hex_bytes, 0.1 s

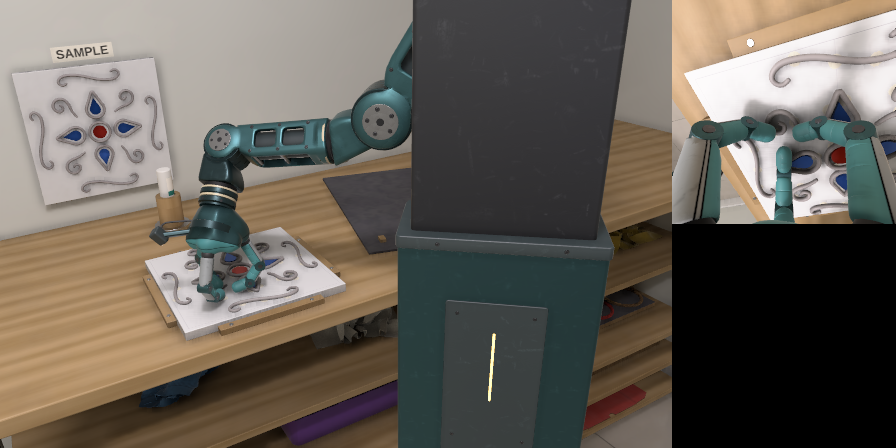R -208 519 890, -1 100 0, 28 0 96, 23, tips 0 -19 136, 17 10 136, -17 10 137. Base. Camera 538, -2 41 91, 100 4 0

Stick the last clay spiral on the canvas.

8047FD7F2800800800D75800800800800800800800800800800800800
